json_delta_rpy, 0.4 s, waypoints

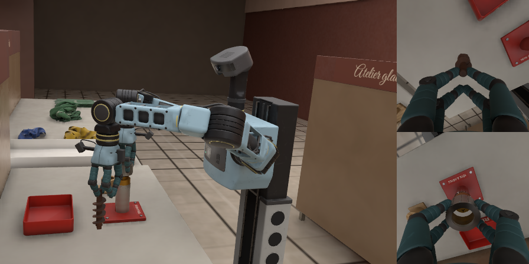R 439 0 171, 1 0 -100, 38 92 0, 37, tips 19 -26 129, 19 27 130, -19 26 130, -19 -27 130. L 524 229 176, 0 0 -100, -57 -82 0, 8, tips 19 12 131, 19 -12 131, -19 -4 130, -19 7 130. Base. Camera 653 1243 580, -34 -91 -22, -94 33 8

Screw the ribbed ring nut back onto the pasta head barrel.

{"right": {"position": {"x": 0.3, "y": -0.5, "z": -22.0}, "grip": 0.19, "thumb": {"thumb_x": -0.5, "thumb_y": 24.3, "thumb_z": -9.6}, "index": {"index_x": 0.0, "index_y": -38.4, "index_z": -18.6}, "middle": {"middle_x": 0.0, "middle_y": -38.8, "middle_z": -19.4}, "ring": {"ring_x": 0.0, "ring_y": 38.9, "ring_z": -18.6}}, "left": {"position": {"x": -0.1, "y": -0.2, "z": 0.9}, "rotation": {"roll": -0.1, "pitch": -0.1, "yaw": 0.0}, "grip": 0.00, "thumb": {"thumb_x": -0.1, "thumb_y": -12.9, "thumb_z": -5.8}, "index": {"index_x": 2.0, "index_y": 20.0, "index_z": -10.0}, "middle": {"middle_x": 0.0, "middle_y": 17.7, "middle_z": -9.8}, "ring": {"ring_x": 0.0, "ring_y": -17.4, "ring_z": -9.5}}}
